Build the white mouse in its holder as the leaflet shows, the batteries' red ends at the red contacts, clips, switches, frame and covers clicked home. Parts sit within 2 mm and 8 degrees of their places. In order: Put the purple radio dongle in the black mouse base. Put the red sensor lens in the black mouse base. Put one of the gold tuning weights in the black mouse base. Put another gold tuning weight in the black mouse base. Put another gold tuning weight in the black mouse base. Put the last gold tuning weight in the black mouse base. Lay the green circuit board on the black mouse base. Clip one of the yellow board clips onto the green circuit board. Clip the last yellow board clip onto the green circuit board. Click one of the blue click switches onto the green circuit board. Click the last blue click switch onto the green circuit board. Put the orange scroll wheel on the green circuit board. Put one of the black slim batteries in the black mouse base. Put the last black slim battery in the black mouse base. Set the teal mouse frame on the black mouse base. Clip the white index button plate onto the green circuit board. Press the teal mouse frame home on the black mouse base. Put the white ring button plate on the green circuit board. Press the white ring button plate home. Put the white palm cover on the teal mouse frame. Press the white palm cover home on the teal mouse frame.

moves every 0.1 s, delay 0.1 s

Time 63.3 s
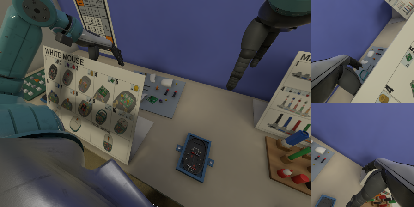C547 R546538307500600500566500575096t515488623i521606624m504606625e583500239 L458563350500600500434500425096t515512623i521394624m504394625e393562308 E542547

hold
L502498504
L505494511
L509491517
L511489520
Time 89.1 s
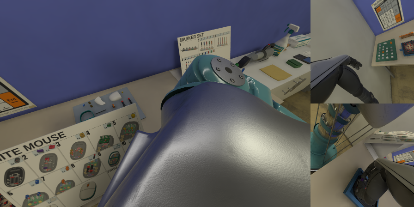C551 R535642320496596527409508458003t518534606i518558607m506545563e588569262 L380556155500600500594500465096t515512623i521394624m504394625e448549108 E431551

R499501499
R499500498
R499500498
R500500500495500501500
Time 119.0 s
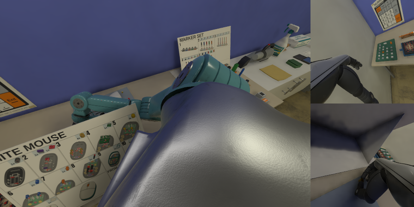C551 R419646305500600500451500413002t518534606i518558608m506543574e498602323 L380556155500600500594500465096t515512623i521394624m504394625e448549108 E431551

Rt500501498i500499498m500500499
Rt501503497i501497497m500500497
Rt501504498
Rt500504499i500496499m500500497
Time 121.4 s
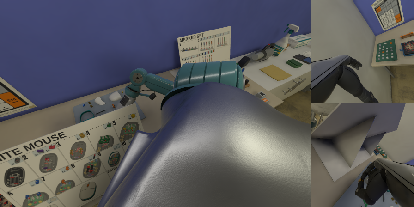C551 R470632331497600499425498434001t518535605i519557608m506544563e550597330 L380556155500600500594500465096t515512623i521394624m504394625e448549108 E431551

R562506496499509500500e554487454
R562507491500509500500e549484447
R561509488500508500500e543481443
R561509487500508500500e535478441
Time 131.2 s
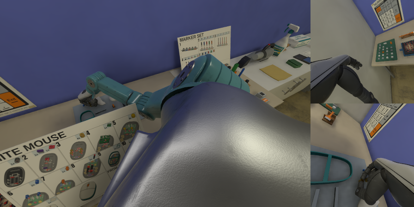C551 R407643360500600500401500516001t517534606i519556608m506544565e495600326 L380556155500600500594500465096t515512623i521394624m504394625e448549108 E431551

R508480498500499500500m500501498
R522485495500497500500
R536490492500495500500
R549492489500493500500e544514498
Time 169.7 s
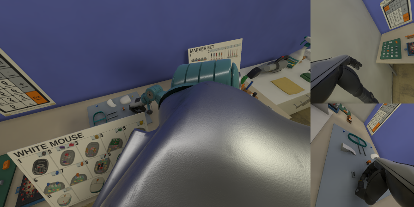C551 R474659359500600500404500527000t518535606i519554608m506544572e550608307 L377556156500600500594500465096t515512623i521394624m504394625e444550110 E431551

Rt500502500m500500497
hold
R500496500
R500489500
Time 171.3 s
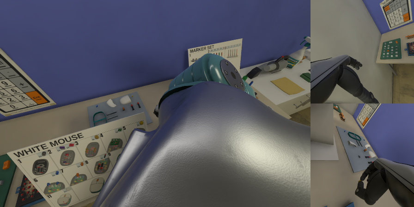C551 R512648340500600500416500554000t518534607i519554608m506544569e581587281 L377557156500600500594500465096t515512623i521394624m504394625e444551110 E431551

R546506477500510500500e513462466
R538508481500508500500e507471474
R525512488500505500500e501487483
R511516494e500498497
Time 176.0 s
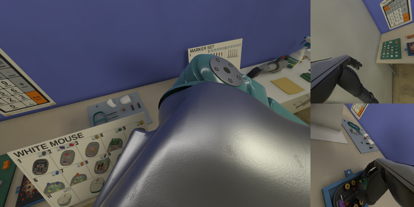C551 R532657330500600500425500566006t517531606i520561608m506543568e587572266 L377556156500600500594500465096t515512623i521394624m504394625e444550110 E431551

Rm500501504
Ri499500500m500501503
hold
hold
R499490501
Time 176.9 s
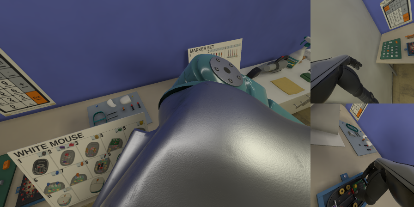C551 R529652333500600500425500566007t518531606i518562608m506543574e586574266 L377557156500600500594500465096t515512623i521394624m504394625e444551110 E431551

R455492541e478545539
R452493542500501500500e476540549
R452495543e477530558
R453497543501501500500e472526557
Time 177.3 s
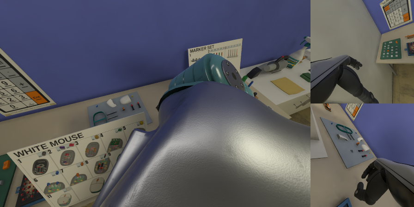C551 R510649349500600499425500567007t518531606i518562608m506543574e578591283 L377556156500600500594500465096t515512623i521394624m504394625e444550110 E431551

R453499542501501500500
R452501541500501500500
R452502542500501500500
R453504542
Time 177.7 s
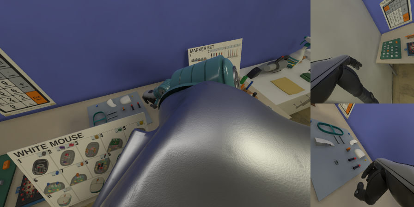C551 R490648367500600499426501568007t518531606i518562608m506543574e563601306 L377557156500600500594500465096t515512623i521394624m504394625e444550110 E431551

R453506541501501500500
R456507539501501501500
R460506535501501501500
R470505526
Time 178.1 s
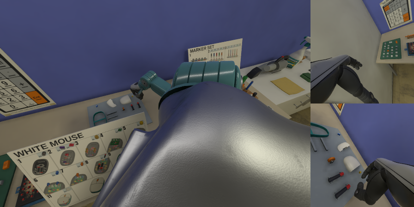C551 R470650385500600499428501569007t518531606i518562608m506543574e543604323 L377556156500600500594500465096t515512623i521394624m504394625e444550110 E431551

R480504517
R490502508
hold
R500501499
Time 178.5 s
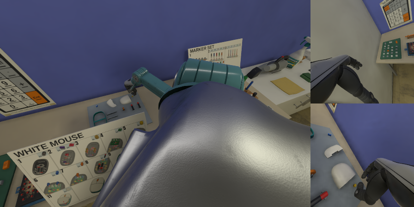C551 R460652394500600500428500569007t518531606i518562608m506543574e532603330 L377556156500600500594500465096t515512623i521394624m504394625e444551110 E431551

hold
hold
hold
hold
R502505499t500499500i500501500
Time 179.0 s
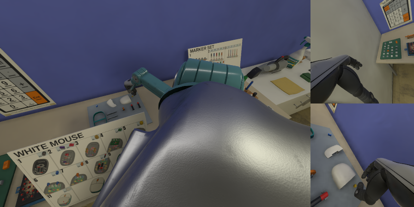C551 R460652393500600500428500569007t518531606i518562608m506543574e532603330 L377557156500600500594500465096t515512623i521394624m504394625e444551110 E431551

R504511499
R503513499
R501512499
R500511500
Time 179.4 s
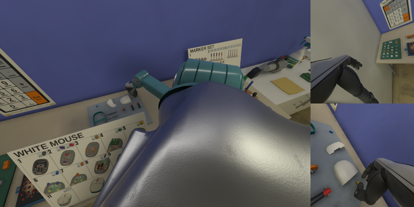C551 R461656393500600500428500569008t518531606i518563608m506544574e533604329 L377556156500600500594500465096t515512623i521394624m504394625e444551110 E431551

R500510500
hold
R500502500
hold
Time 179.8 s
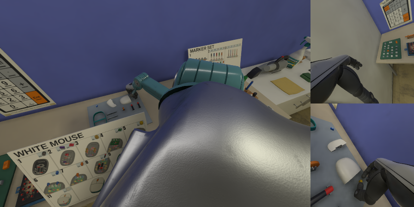C551 R461660393500600500428500569008t518531606i518563608m506544574e532604328 L377556156500600500594500465096t515512623i521394624m504394625e444551110 E431551

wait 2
Rt500505500i500495500
hold
Ri501495500
Ri501494499
Rt500501500i501495500
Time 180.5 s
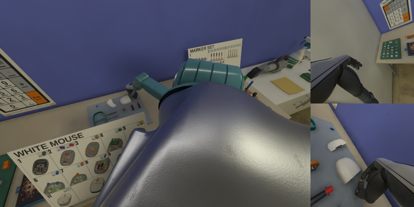C551 R461660393500600500428500569001t518535606i518559608m506544574e532604328 L377556156500600500594500465096t515512623i521394624m504394625e444551110 E431551

Rt500501500i500495500
Rt500498500i500499500
Rt500500499i500499498m500500498
Rm500500497
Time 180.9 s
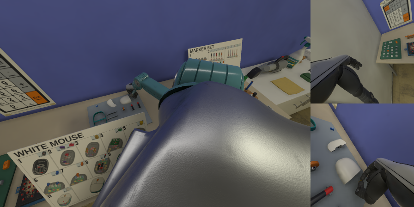C551 R461659393500600500428500569000t517535607i519555609m506543574e532604328 L377557156500600500594500465096t515512623i521394624m504394625e444551110 E431551

Rt500502499i500497499m500500497
Rm500500497
Rm500500497
hold
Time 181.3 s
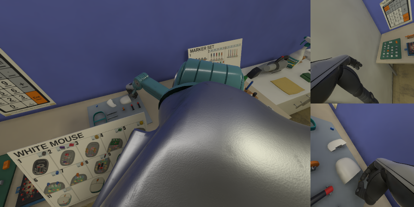C551 R461660393500600500428500569000t517535606i519554608m507544571e532604328 L377557156500600500594500465096t515512623i521394624m504394625e444551110 E431551

R500496500
R500488500m500500499
R502481499500501500500
R504479497
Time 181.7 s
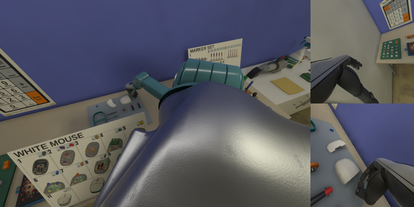C551 R461657393500600500428500569000t517535606i519554608m507544569e532604328 L377557156500600500594500465096t515512623i521394624m504394625e444551110 E431551

R511482492500504500500
R522488483500508500500
R533492474500512500500
R542493467499515500500
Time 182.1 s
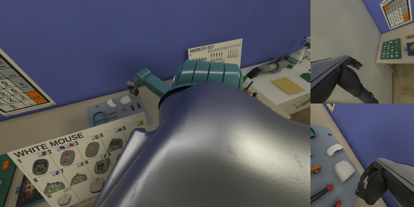C551 R466650389499600500432499574000t517535606i519554608m507544568e539605325 L377556156500600500594500465096t515512623i521394624m504394625e444551110 E431551

R547493463499516499500e531509451
R549494462500517499500e528506446
R549496461500518499500e530499447
R550497461500518499500e540486457
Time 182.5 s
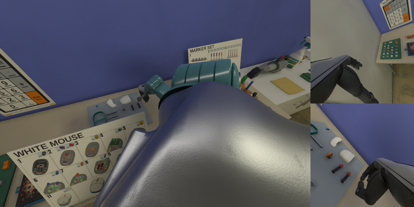C551 R486647374499600500451500587000t517535606i519554608m507544568e552608305 L377556156500600500594500465096t515512623i521394624m504394625e444551110 E431551

R550499462499517500500e549473467
R549502462499517500500e550464471
R548504461500517500500e546459473
R548505461500517500500e536460466
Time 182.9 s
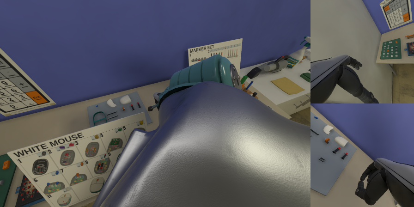C551 R507646358500600500476500597000t517535606i519554608m507544568e571598289 L377556156500600500594500465096t515512623i521394624m504394625e444551110 E431551

R548506462499517500500e521467454
R548507462499517500500e512468449
R544508465500516499500e511467461
R537509471500513499500e512468477
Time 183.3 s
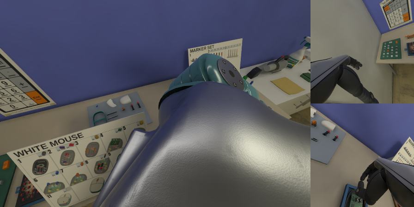C551 R528648341499600500501500600000t517535606i519554608m507544568e583582270 L377556156500600500594500465096t515512623i521394624m504394625e444550110 E431551

R526512480500509500500e509478492
R513516490e502494500
R503514498499501500500e499504503
R500507500e498504501
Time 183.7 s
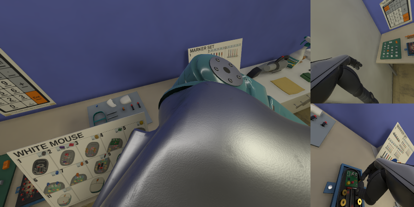C551 R540653332500600500515500599000t517535606i519554608m507544568e586573264 L377556156500600500594500465096t515512623i521394624m504394625e444550110 E431551

R500502500e500501501
Re500500501
hold
hold
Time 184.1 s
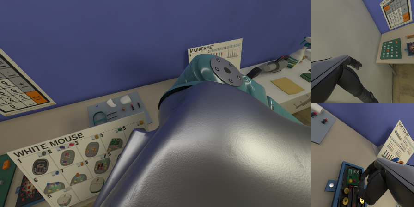C551 R540655332500600500515500599000t517535606i519554608m507544568e586574265 L377556156500600500594500465096t515512623i521394624m504394625e444550110 E431551

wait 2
R500501500
hold
R500502500
R500503500
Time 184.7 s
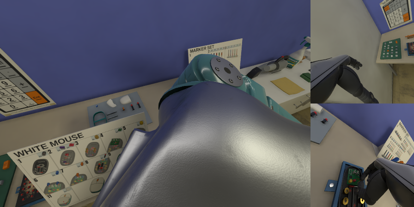C551 R540656332500600500515500599000t517535606i519554608m507544568e586574265 L377557156500600500594500465096t515512623i521394624m504394625e444551110 E431551

R500503500
R500502500
hold
hold
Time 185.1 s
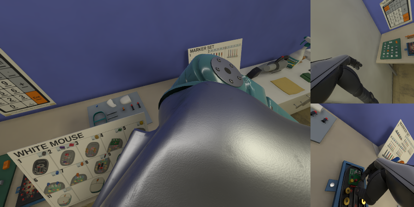C551 R540657332500600500515500599000t517535606i519554608m507544568e585575265 L377557156500600500594500465096t515512623i521394624m504394625e444551110 E431551

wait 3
R500502500t501503499i501497498e501500503
R500504499i501496497m500500498e502500506
R500506499t501504499m500500497e503500507
R500508499i501495497m500500497e502501507
R500510499t501505498i501494497m500501497e500503504
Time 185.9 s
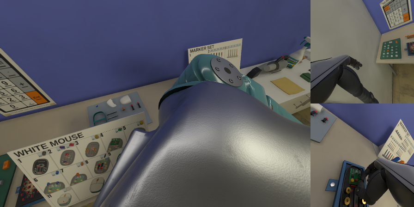C551 R540657333500600500515500599000t518535606i519554607m507544567e586574267 L377556156500600500594500465096t515512623i521394624m504394625e444550110 E431551

R500511499t501506498i501493497e498505501
Rt501507497m500501498e497505500
Rt501508498i502491497
R500506499
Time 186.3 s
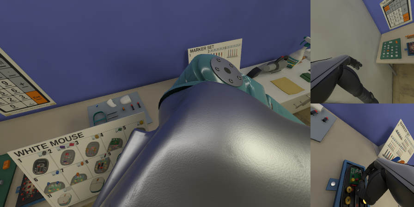C551 R540658333500600500515500599000t518535604i519555606m507545564e587574268 L377557157500600500594500465096t515512623i521394624m504394625e444551111 E431551

R500502500i501491497
R499500500t501508497
R499498500
Rt501505498i500494497
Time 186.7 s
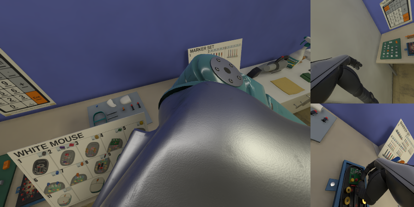C551 R540658332500600500515500599000t517535606i520554608m507545563e587574268 L377557156500600500594500465096t515512623i521394624m504394625e444551110 E431551

Rt501504499i501496498m500499502
Rm500499503
Rt501504498
hold
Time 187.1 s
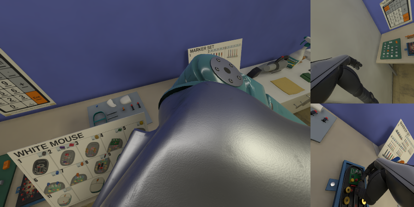C551 R540657332500600500515500599000t517535606i519554608m507544564e587574268 L377557156500600500594500465096t515512623i521394624m504394625e444551110 E431551

hold
Rt500503498i500497498
Rt500501499i500499499
Rt500499500i500501500
Ri500502500
Rt500498500i500503500
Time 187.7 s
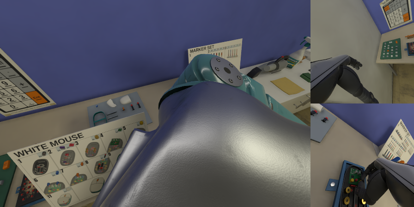C551 R539657332500600500515501599000t517535606i519554608m507544566e587574268 L377557156500600500594500465096t515512623i521394624m504394625e444551110 E431551

Rt500495500i499508500m500500503
Rt500497500i499506500m500499506
Rt500499500m500500506
Rm500500505
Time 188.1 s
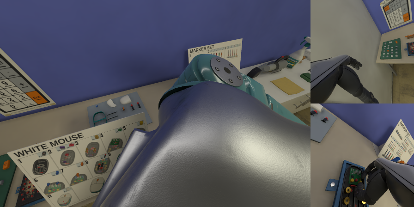C551 R539657332500600500515501599007t517531606i518561608m507543570e587574268 L377557156500600500594500465096t515512623i521394624m504394625e444551110 E431551

hold
hold
R499490501
R495481502501497500500e499496493
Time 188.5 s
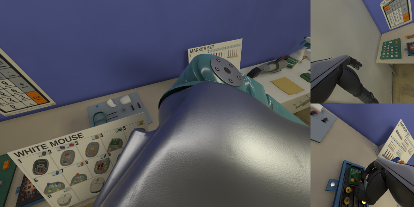C551 R539657332500600499515501599006t517531606i518562608m507543573e587574268 L377557156500600500594500465096t515512623i521394624m504394625e444551110 E431551

R479483506500488500500m500500501e502501505
R462490510500479501500e504507531
R448493515500472501500
R442494517500467502500
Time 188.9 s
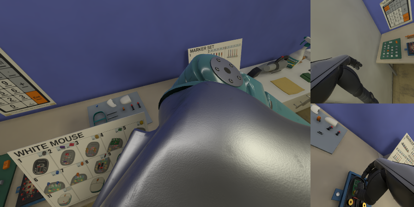C551 R528650336499600500493500600006t517531606i518562608m507543574e588574273 L377557156500600500594500465096t515512623i521394624m504394625e444551110 E431551

R439494518499466502500
R439494517499466502500e489503583
R438494514499467502500e480499584
R438495511498468502500
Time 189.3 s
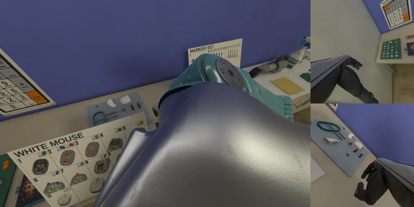C551 R502648343497600498445500584006t517532606i518562608m507543574e586578303 L377557156500600500594500465096t515512623i521394624m504394625e444551110 E431551

R436497506498470502500
R436498501498472502500
R436500496498475501500
R437501492498477501500
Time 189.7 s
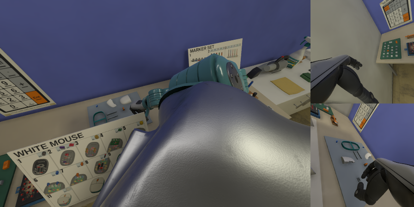C551 R474647344497600495415500553006t517532606i518562608m507543574e570577334 L377556156500600500594500465096t515512623i521394624m504394625e444550110 E431551

R439503486498480502500
R440505480498483502500
R441507474497486501500
R442507471497488501500
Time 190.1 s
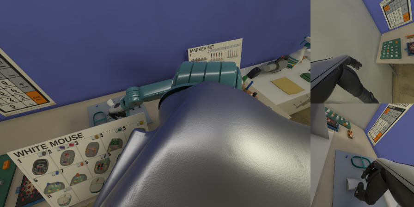C551 R448648337498600492404500527006t517532606i518562608m507543574e546584346 L377556156500600500594500465096t515512623i521394624m504394625e444550110 E431551

R446507470497490501500
R453507473498491501500
R464505479499493501500
R476503486499496501500
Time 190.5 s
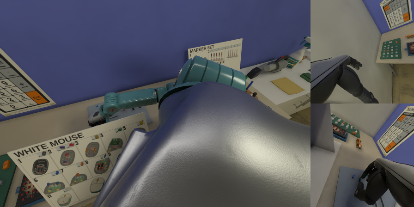C551 R427652326499599489401501512006t517532606i518562608m507543574e525595341 L377556156500600500594500465096t515512623i521394624m504394625e444550110 E431551

R488502493499498501500
hold
hold
hold
hold
